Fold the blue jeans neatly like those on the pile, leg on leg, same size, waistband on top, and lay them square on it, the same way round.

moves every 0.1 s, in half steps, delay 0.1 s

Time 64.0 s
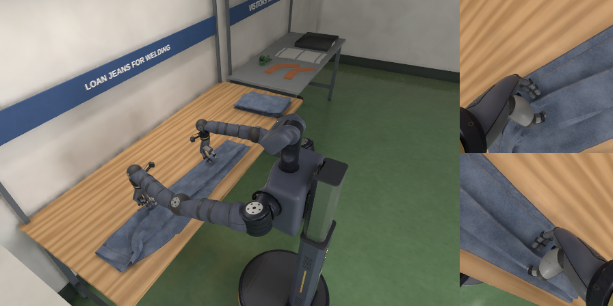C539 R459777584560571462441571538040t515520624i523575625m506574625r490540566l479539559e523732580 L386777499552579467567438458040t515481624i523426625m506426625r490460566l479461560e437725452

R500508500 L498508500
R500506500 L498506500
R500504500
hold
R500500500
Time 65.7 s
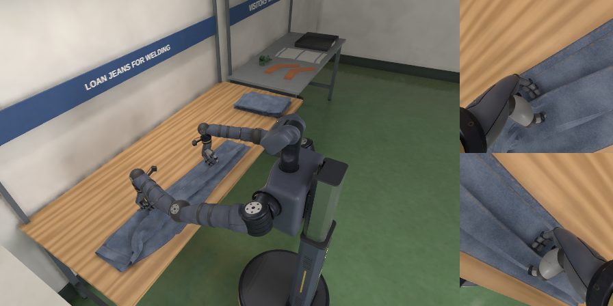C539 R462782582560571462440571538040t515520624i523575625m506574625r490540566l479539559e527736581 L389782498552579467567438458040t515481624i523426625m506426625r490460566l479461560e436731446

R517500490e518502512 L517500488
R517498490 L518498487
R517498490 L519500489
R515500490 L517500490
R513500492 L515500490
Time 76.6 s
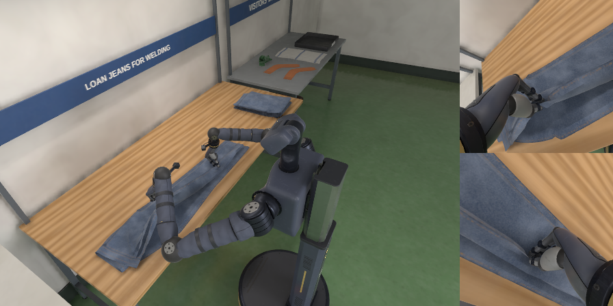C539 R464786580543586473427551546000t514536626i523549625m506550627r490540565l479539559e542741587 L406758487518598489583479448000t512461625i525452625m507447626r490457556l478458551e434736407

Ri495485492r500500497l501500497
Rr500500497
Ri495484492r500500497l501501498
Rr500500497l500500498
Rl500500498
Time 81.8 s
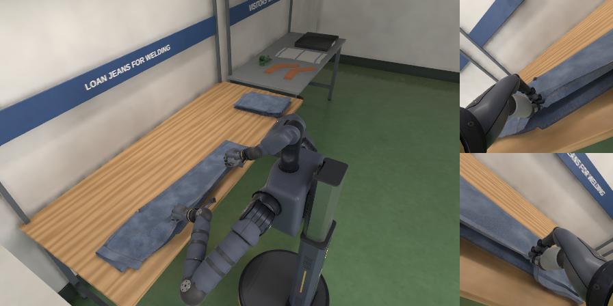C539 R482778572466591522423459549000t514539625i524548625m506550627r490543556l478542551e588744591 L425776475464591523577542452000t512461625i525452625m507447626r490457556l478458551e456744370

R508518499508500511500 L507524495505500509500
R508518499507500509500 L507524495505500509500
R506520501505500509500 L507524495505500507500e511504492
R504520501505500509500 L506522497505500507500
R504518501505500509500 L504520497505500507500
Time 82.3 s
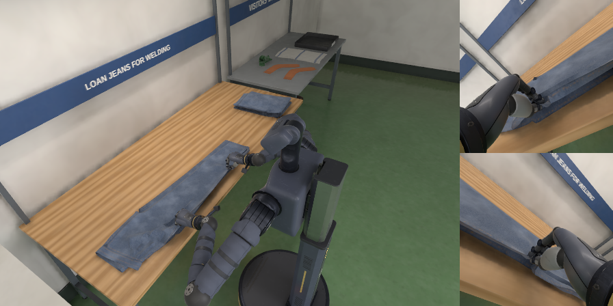C539 R483783572457586527427449546000t514539625i524548625m506550627r490543556l478542551e592746589 L426782474457586527573551454000t512460625i525452625m507447626r490457556l478458551e459747368

R504516501505500507500 L504518497505500507500
L502512498
R500504502502500502500
hold
hold
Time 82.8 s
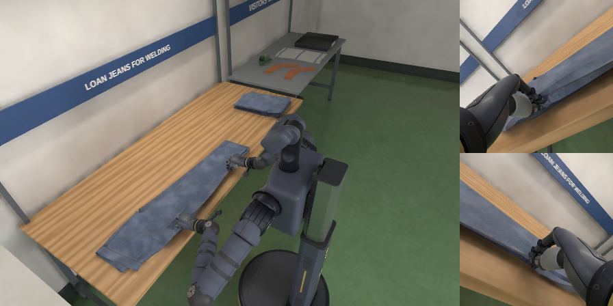C539 R483785572454584529429445545000t514539625i524548625m506550627r490543556l478542551e593748588 L427785474454584529571554455000t512460625i525452625m507447626r490457556l478458551e461748368

L500498500
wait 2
R499500504 L496500501
R497500506 L494500503500500502500
R495502509500502502500 L493500505
R493502509 L491500505500500502500
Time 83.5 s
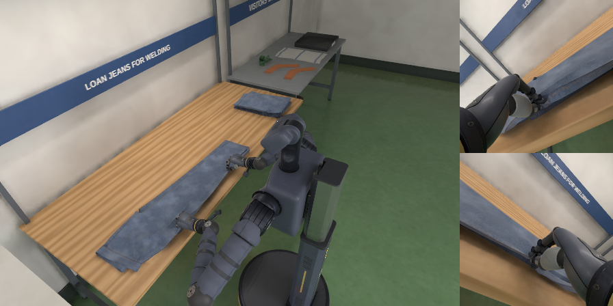C539 R483785572454584529429445545000t514539625i524548625m506550627r490543556l478542551e593748588 L426785474454584529571555455000t512460625i525452625m507447626r490457556l478458551e461749368

R493502509502500502500 L489500506503500504500
R493500511 L489502506
R493502511502500502500 L489502508
R493502511 L489502508500500502500
R493502511502502502500 L489502506501500504500
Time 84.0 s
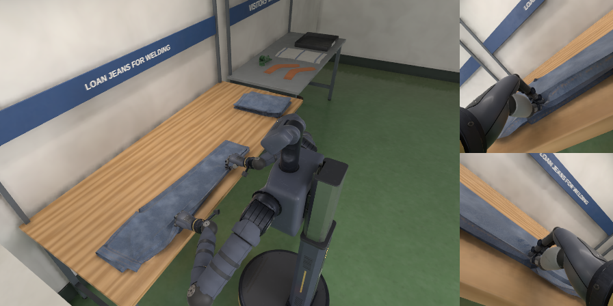C539 R481785574452582530430443544000t514539625i524548625m506550627r490543556l478542551e592749587 L423785476452582530570557456000t512460625i525452625m507447626r490457556l478458551e460750370

R493500511 L490502503
R495502509502500502500 L490502503502500502500
R495502509 L492502503
L494502503500500502500
hold
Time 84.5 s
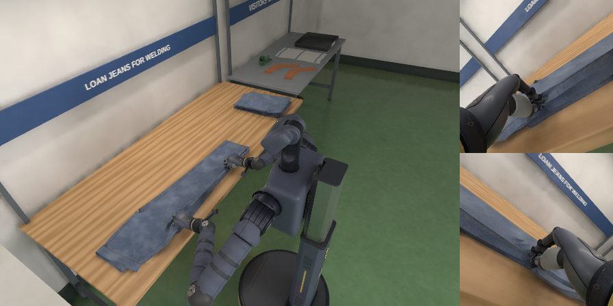C539 R479785575450581531431441543000t514539625i524548625m506550627r490543556l478542551e592749587 L421785477451581532569558457000t512460625i525452625m507447626r490457556l478458551e460751371

hold
hold
R503500504503502504500t506537482i495487494m498483489r500499501l500500501 L503502496500500502500
R506498501505502507500t503519491i498500498m499496494r500498503l500500503 L509502493
R510498499505500509500t501497498i498512500m500510498r500499505l501498506 L513500490503500504500
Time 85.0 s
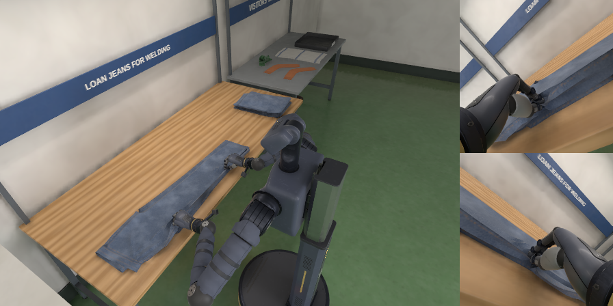C539 R480785575448579533433439542000t515539625i526549625m506551626r490542557l478542552e592750587 L422785477450580532568559457000t512460625i525452625m507447626r490457556l478458551e461751370

R512498498505500509500t500489499i498515500m500515499r500499505l501498507 L515500488503500506500
R512498498507500509500t500486500i499514500m500514500l500499503e510498499 L517500488503500506500
R511496494508500511500i500508501m500508501r500500502l500500502e508498499 L519498489505500505500
R511496492508500511500t500497500m500501500r500500502l500500501 L519498489505500505500
R511498492506500511500i500499500l501499502 L517498490503500506500
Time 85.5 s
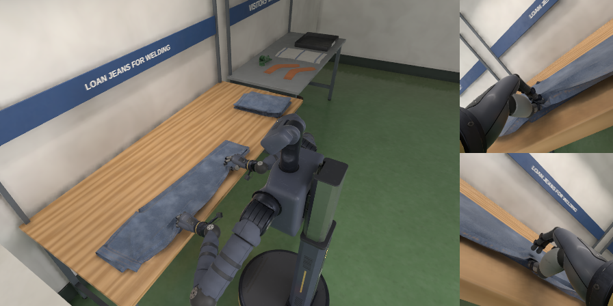C539 R483784574441572537439430538024t515527624i524566626m506567625r490541563l478540558e596750586 L426784474446577535565564459000t512460625i525452625m507447626r490457556l478458551e464751367

R511498494505500509500r500500502 L515500490503500506500
R510498497505500507500r500500502 L511500492
R511498505 L507500495
R512500515r500499501
R515500522r500499501
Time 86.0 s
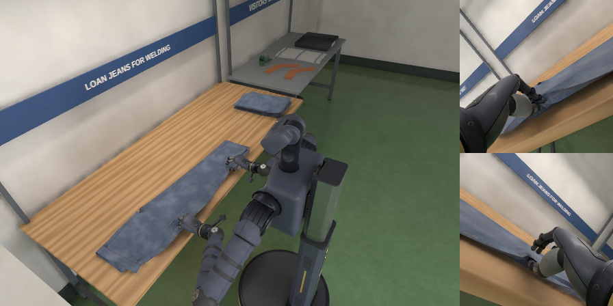C539 R486783575437567540443426536022t515528624i524565625m506565625r490541565l479539560e599749585 L429784473444575536563566460000t512460625i525452625m507447626r490457556l478458551e465750366

R516500526
R518500528
R520500528
R520500528
R520500530
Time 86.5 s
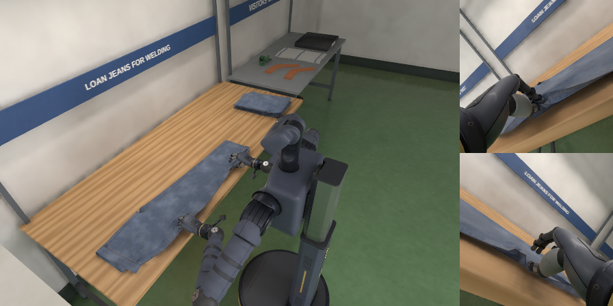C539 R491783582437567540443426536022t515528624i524565625m506565625r490540566l479539560e604742587 L429784473444575536563566460000t512460625i525452625m507447626r490457556l478458551e465750366

R520500530
R520500530
R518500528
R515500524
R515498522
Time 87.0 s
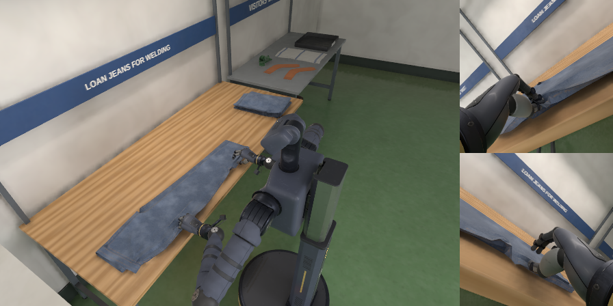C539 R495784590437567540443426536022t515528624i524565625m506565625r490540566l479539560e608734588 L429784473444575536563566460000t512460625i525452625m507447626r490457556l478458551e465750366

R513498518
R508500511
hold
hold
hold
R505492509497502494500t500495500i500505500m500505500
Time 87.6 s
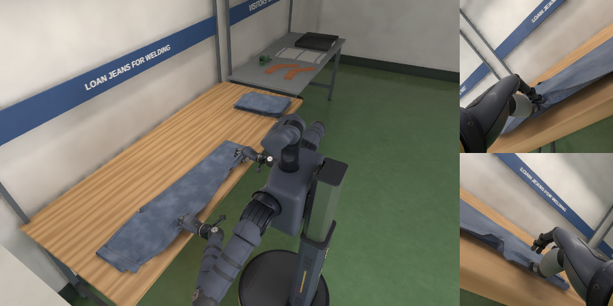C539 R497784592437567540443426536022t515528624i524565625m506565625r490540566l479539560e609732588 L429784473444575536563566460000t512460625i525452625m507447626r490457556l478458551e465750366

R510486517492500487500
R513482520490500483500
R513480520490500483500
R515482524487500482500
R516486526487500480500
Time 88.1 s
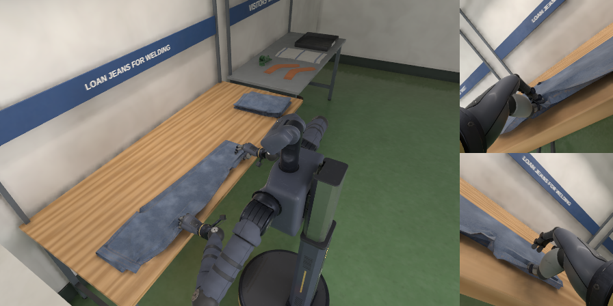C539 R500780597447577534435437541032t515523624i524570625m506570625r490540566l479539560e612720589 L429784473444575536563566460000t512460625i525452625m507447626r490457556l478458551e465750366

R516490528487500478500
R518496532485500476500
R519498536485500476500
R521502538485500476500
R521502539485500476500
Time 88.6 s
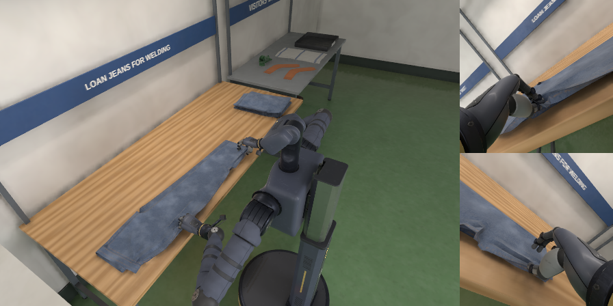C539 R506779605465591523423458548032t515523624i524570625m506570625r490540566l479539560e615711587 L429784473444575536563566460000t512460625i525452625m507447626r490457556l478458551e465750366

R521504538485500476500
R519508534485500478500
R516510528485500478500
R511510521487500478500
R506512513487500480500
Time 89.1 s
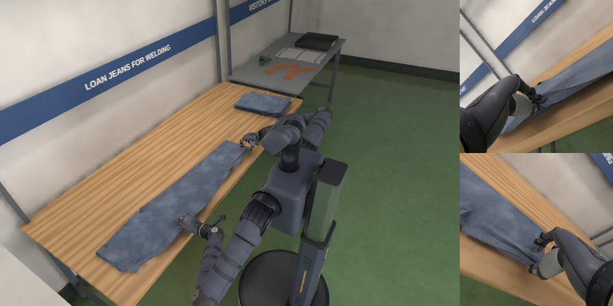C539 R511781614485598509417482553032t515523624i524570625m506570625r490540566l479539560e614711588 L429784473444575536563566460000t512460625i525452625m507447626r490457556l478458551e465750366

R503516506490500485500
R500520500
R500524500499500496500
R502526500
R500518500500500500500
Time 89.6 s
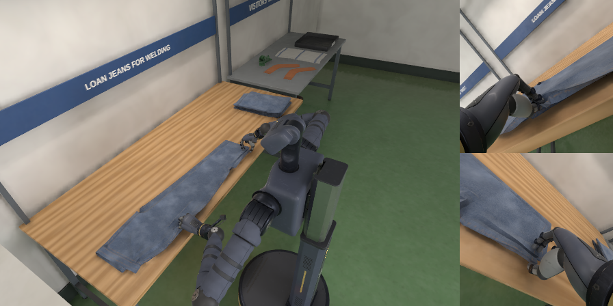C539 R512787615495600504416493553032t515523624i524570625m506570625r490540566l479539560e612717589 L429784473444575536563566460000t512460625i525452625m507447626r490457556l478458551e465750366

hold
hold
R500502500t500504500i500497500m500497500
R498502502i500496500m500496500
R496500503t500504500i500496500m500496500
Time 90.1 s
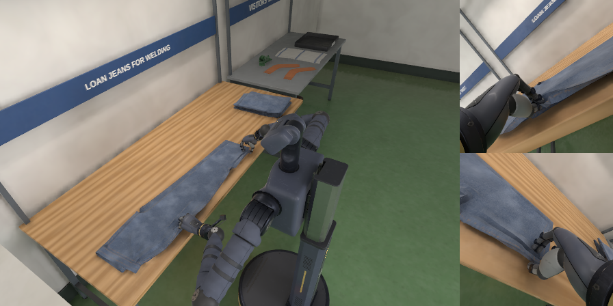C539 R512788615494600504416493553027t515526624i524568625m506568625r490540566l479539560e611717589 L429784473444575536563566460000t512460625i525452625m507447626r490457556l478458551e465750366

Rt500503500i500495500m500496500
R498502500t500503500i500495500m500496500
R496502503t500503500i500495500m500496500
R496500503t500503500i500495500m500496500
R496500501t500503500i500495500m500496500
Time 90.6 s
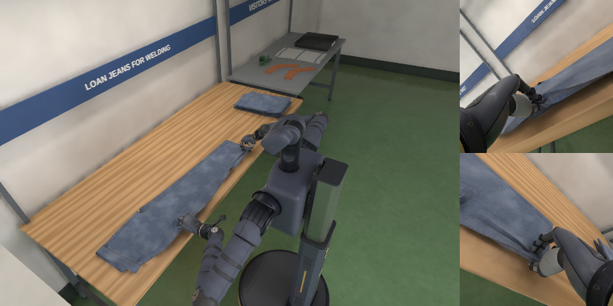C539 R511788616494600504416493553017t515530624i524561626m506562625r490540566l479539560e611718589 L429784473444575536563566460000t512460625i525452625m507447626r490457556l478458551e465750366

R496500501t500503500i500494500m500496500
R498500502t500503500i500494499m500496500
R498500502t500504500i500494499m500496500
R496500503i500494500m500496500
Rt500504500m500496500
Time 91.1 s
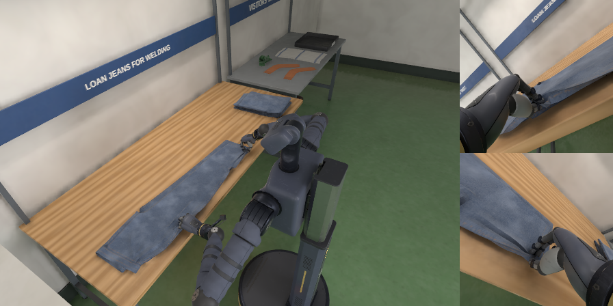C539 R510788616494600504416493553005t515535624i524553626m506556625r490540566l479539560e610720589 L429784473444575536563566460000t512460625i525452625m507447626r490457556l478458551e465750366

Rt500504500i499495499m500495500
Rt500505500i499495499m500495500
Rt500506500m500495500
Rm500494500
Ri499498499m500498499
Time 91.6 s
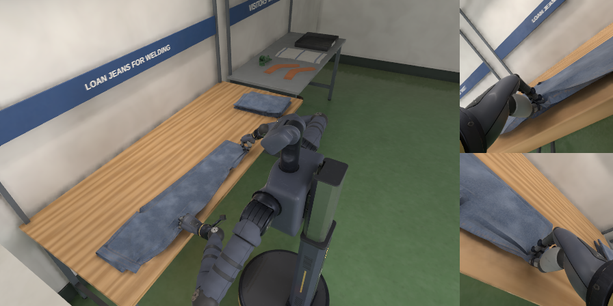C539 R510787616494600504416493553000t515535626i524550626m507551627r490540566l479539560e610720590 L429784473444575536563566460000t512460625i525452625m507447626r490457556l478458551e465750366

Rt501520493i497491496m499491495r500500499l500500499
Rt503533485i495484493m498485491r500500497l500500497
Rt505540478i493480490m498481488
Rt505539479r500500497l501500497
Rm498483489r500500497l501501497
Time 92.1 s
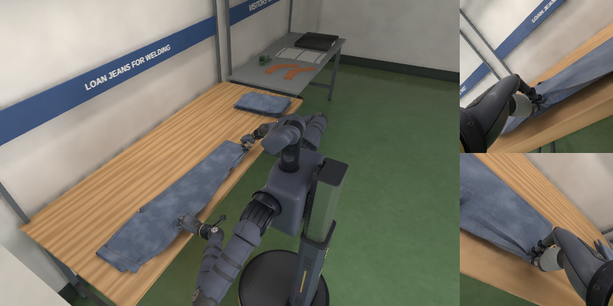C539 R510787616494600504416493553000t516538625i524549625m506549625r490540563l479539556e610720590 L429784472444575536563566460000t512460625i525452625m507447626r490457556l478458551e465750366

Ri493482491r500500497
R500502500r500500497l500500498 L500498500
R499494504t504539479m498484490r500500497l500500498 L496490503498500498500
R499482506l500500498 L494480503495500495500
R497472508r500501498l500501498 L493472505495500491500
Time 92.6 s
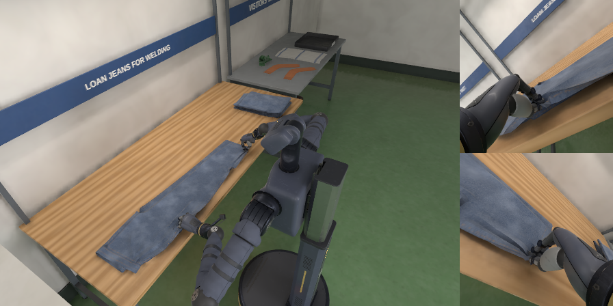C539 R510786617494600504416493553000t516538625i525549625m506548625r491540558l479540553e610719590 L428782473445576534565565459000t512460625i525452625m507447626r490457556l478458551e464750366

R497468510m498483490 L493468505495500491500e478478505
R497466510l500501499 L493466505495500491500
R497464510r499501499l500501499 L491466505492500489500
R497464510 L491468505492500489500
R497468510r499501499 L492468503493500491500
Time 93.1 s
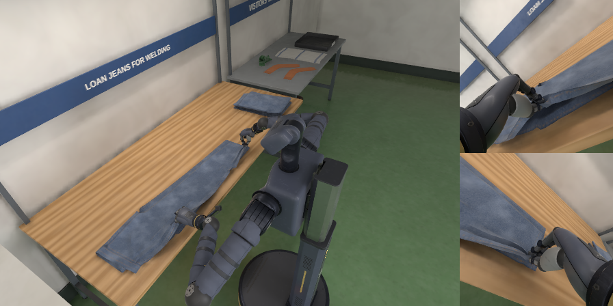C539 R509777620494600504416493553000t516538625i525549625m506548625r490542557l478541551e610717590 L426774474453583530570555456000t512460625i525452625m507447626r490457556l478458551e459745368

R497470508r500502499 L494470503495500491500
R499476506 L494474503495500493500
R501486504 L496484503
L500494502500502498500
hold
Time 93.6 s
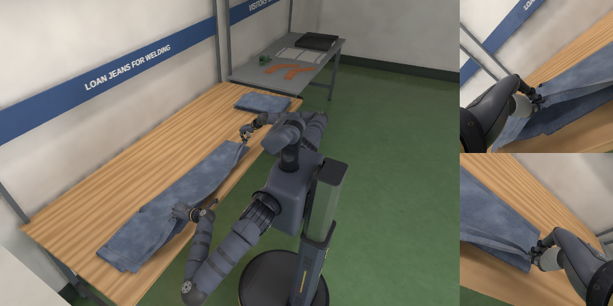C539 R509772621494600504416493553000t516538625i525549625m506548625r490543556l478541551e610717590 L425769475458587527573550453000t512460625i525452625m507447626r490457556l478458551e456743369

L500500498500500500500
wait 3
L502498498
hold
hold
L502500500
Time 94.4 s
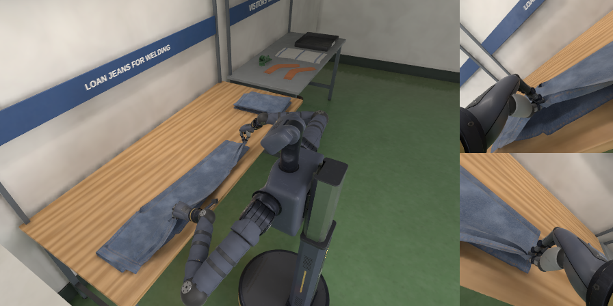C539 R509772621494600504416493553000t516538625i525549625m506548625r490543556l478541551e610717590 L425769475458587527573550454000t512460625i525452625m507447626r490457556l478458551e456742369

hold
L504504497
L507512493500500502500
L513520488503500504500
L514526486505500505500
L514530486503500506500
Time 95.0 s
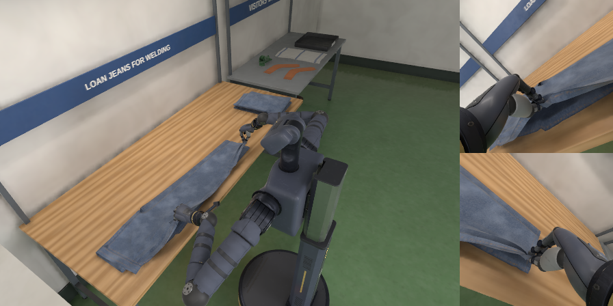C539 R509772621494600504416493553000t516538625i525549625m506548625r490543556l478541551e610717590 L427773473456585529572553454000t512460625i525452625m507447626r490457556l478458551e459743367

L512532486503500506500
L513534490503500506500
L513534490503500504500
L511530492
L509526495500500502500
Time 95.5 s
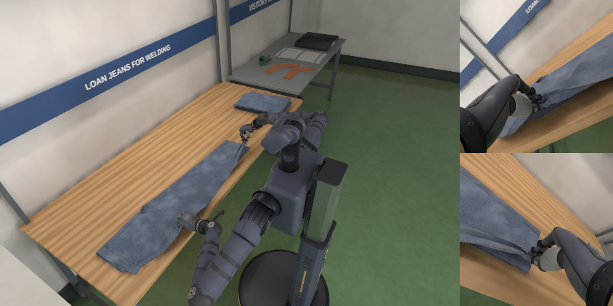C539 R509772621494600504416493553000t516538625i525549625m506548625r490543556l478541551e610717590 L430782470452583530570556456000t512460625i525452625m507447626r490457556l478458551e463745364

L508520497
hold
hold
hold
hold
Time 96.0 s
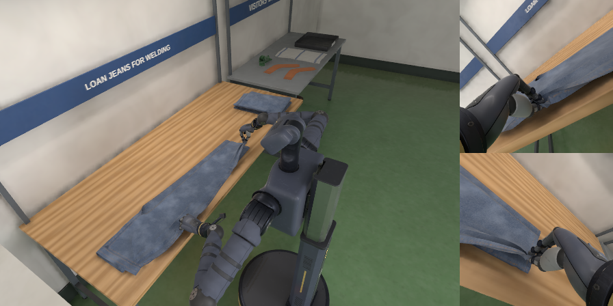C539 R509772621494600504416493553000t516538625i525549625m506548625r490543556l478541551e610717590 L431784470452582530569557456000t512460625i525452625m507447626r490457556l478458551e464746364

Lt507466483i494514493m498517490r500501501
L501498496t505486493i499499499m499502495r500502503l500500502
Lt503512499i500481501m500484499r500501505l501503505
L503496496t503521500i500477500m500483499r500501506l501502504
L503496496t502525501i498478499m500480500r500501504l500501503
Lt500514500i498488499m500490500r500500502l500500502
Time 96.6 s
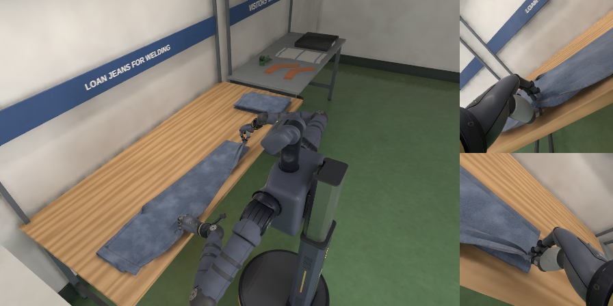C539 R509772621494600504416493553000t516538625i525549625m506548625r490543556l478541551e610717590 L431784469452582530569557456034t515477624i525429625m506429625r490459562l479461556e464745363

L502498498t500504500i499496500m500497500r500500502
L503496496t500499500r500500502l500500502
L504490483500500498500r500500502
L500484470497500494500i500501500l500500502
L493482465495502493500r500501501
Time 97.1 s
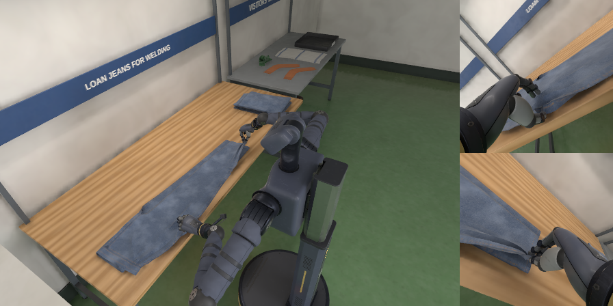C539 R509772621494600504416493553000t516538625i525549625m506548625r490543556l478541551e610717590 L432782466453583530570555455040t515481624i523425625m506426625r490459565l478461559e464740361

L485480464495502491500r500501501l501500501
L477478463493504491500
L473476463493506491500
L469474462492508489500
L462472459492508489500
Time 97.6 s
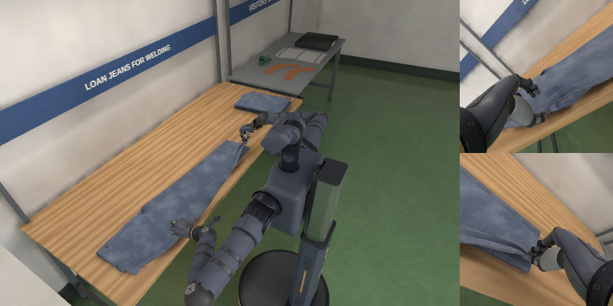C539 R509772621494600504416493553000t516538625i525549625m506548625r490543556l478541551e610717590 L426776455462589526572546449040t515481624i523426625m506426625r490460566l479461560e464716354

L460474457492508489500
L458476455490508487500
L456480456490508487500e524432495
L454484458490508487500e518442500
L454492458490508487500e507446509
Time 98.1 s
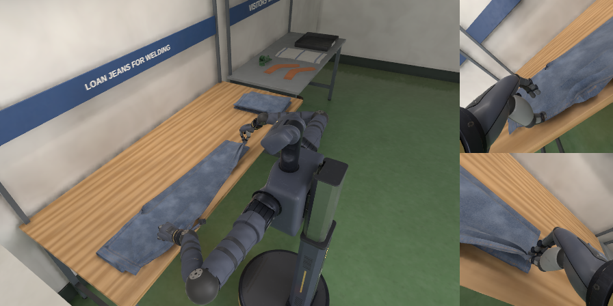C539 R509772621494600504416493553000t516538625i525549625m506548625r490543556l478541551e610717590 L415771444475594521573533440040t515481624i523426625m506426625r490460566l479461560e470695353

L454498460490508489500e495442521
L453498464490508489500e484438532
L451498468488508489500
R500500500 L452498470490508489500
L452500474490506489500
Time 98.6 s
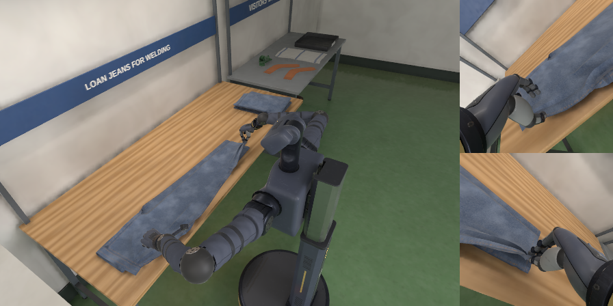C539 R509772621494600504416493553000t516538625i525549625m506548625r490543556l478541551e610717590 L402770434486598513571519432040t515481624i523426625m506426625r490460566l479461560e465678362

L454498476491506491500
L457498480491506491500
L459498481493506491500
L463500483493504493500
L478500489496502497500
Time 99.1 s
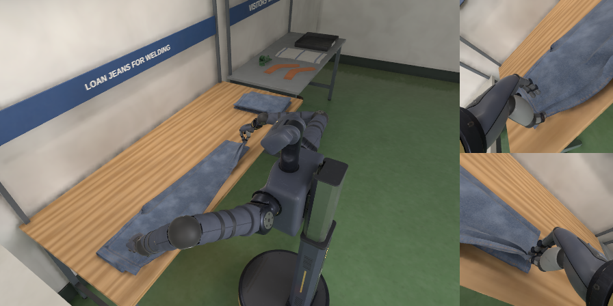C539 R509772621494600504416493553000t516538625i525549625m506548625r490543556l478541551e610717590 L391770428495600506568508427040t515481624i523426625m506426625r490460566l479461560e456667380

hold
hold
hold
L500500500
L500502502t500496500i500504500m500504500
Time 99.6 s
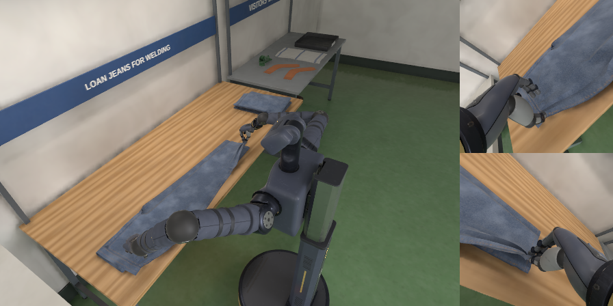C539 R509772621494600504416493553000t516538625i525549625m506548625r490543556l478541551e610717590 L390770428495600505568507427040t515481624i523426625m506426625r490460566l479461560e456667381

L506508503500502500500t500495500i500502500m500502500
L513516504t501484497i500507499m500507498r500500498l500500498
L517522506500504502500t500497500i500502500m500501500r499500500l500501500
L517526506t501488497i499508499m500507499r500500499l500500499
L515528506502504502500t499506501i500499500m500499501r500500501l500500501
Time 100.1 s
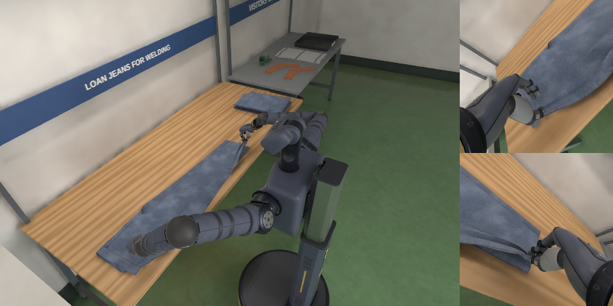C539 R509772621494600504416493553000t516538625i525549625m506548625r490543556l478541551e610717590 L393775429495600505566507425023t516470623i523432625m506432624r490460565l479461559e455671377

L513530506502504500500t499506501
L511532505502504500500i501496501m500497501r500500501
L506532503500504502500
L504530501
L502530502
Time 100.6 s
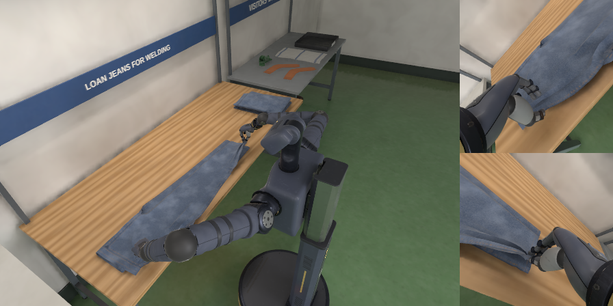C539 R509772621494600504416493553000t516538625i525549625m506548625r490543556l478541551e610717590 L396783430494600506563509423031t515476624i524430626m506430625r490460566l479461560e454680373

L500528500
L500524500
L500512500
hold
hold
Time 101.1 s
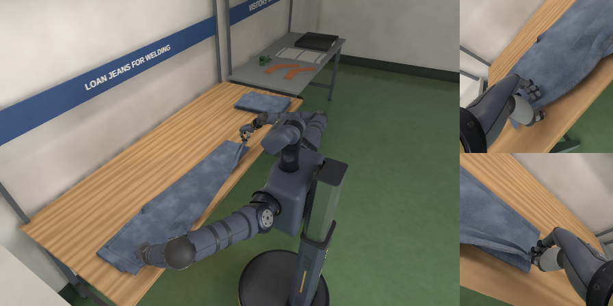C539 R509772621494600504416493553000t516538625i525549625m506548625r490543556l478541551e610717590 L396788430494600506563509423031t515476624i524430626m506430625r490460566l479461560e452684371

hold
hold
hold
L500500502
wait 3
L500500502t500495500i500506500m500505500
L498498502
L498498502i500506500m500505500
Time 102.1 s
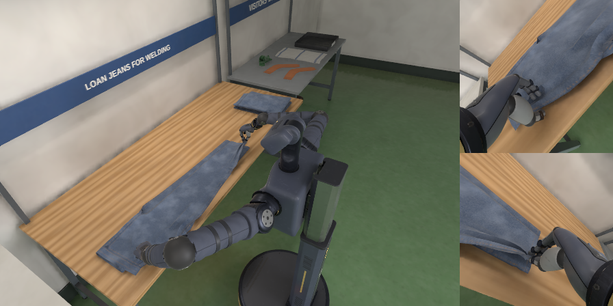C539 R509772621494600504416493553000t516538625i525549625m506548625r490543556l478541551e610717590 L396788431494600506563509423026t515474624i524433626m506433625r490460566l479461560e452684371

L498500502t500497500i500506500m500505500
L499500504t500497500i500506500m500505500
Lt500497500i500506499m500505500
L496498503t500496500i500506499m500505500
L496498503t500496500i500506500m500505500
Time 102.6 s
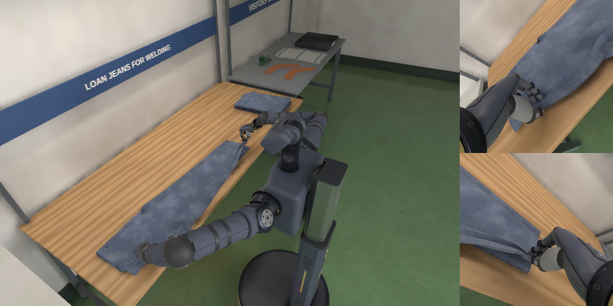C539 R509772621494600504416493553000t516538625i525549625m506548625r490543556l478541551e610717590 L395788432494600506563509423012t515469624i524442625m506441625r490460566l479461560e452684372

Lt500496500m500505500
L498500502t500496500i500505500m500505500
L497500504t500495500i500506499m500505500
Lt500495500i500506499m500505500
Lt500495500m500506500
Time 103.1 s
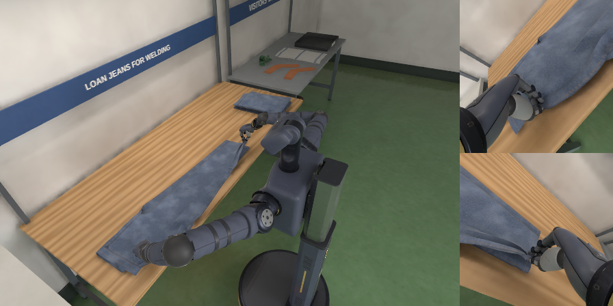C539 R509772621494600504416493553000t516538625i525549625m506548625r490543556l478541551e610717590 L394788432494600506563509423000t515463624i524451625m507448626r490460566l479461560e451684373

L500498500t500495500
Lt500494500
Lt500493499
Lt500492499
Lt501485494i497507497m499508495r500500499l500500499
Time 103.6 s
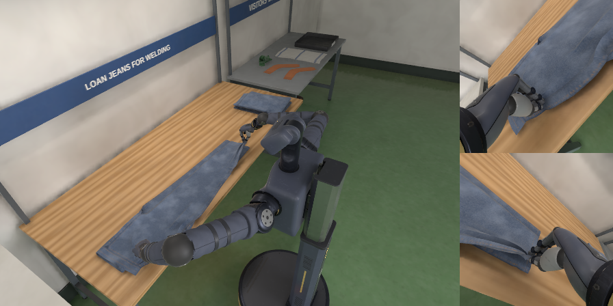C539 R509772621494600504416493553000t516538625i525549625m506548625r490543556l478541551e610717590 L394787433494600506563509423000t515460626i525452625m507451627r490460566l479461560e451684373

Lt503472486i494513494m498514491r500500497l501500497
Lt505462478i492518491m496519487
Lt504464479i492516492r500500497l501499497
Lt504468481m498517489r500500497l501500497
Lt504469482r500500497l500500498
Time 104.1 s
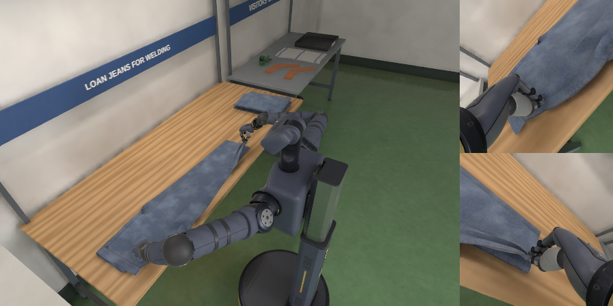C539 R509772621494600504416493553000t516538625i525549625m506548625r490543556l478541551e610717590 L394787433494600506563509423000t515453623i524454624m506454625r490460562l479460556e451684373

Lr500500497l500500498
Lr500499497l500500498
Ll500499498
Lr500499498l500499498
Lr500499498
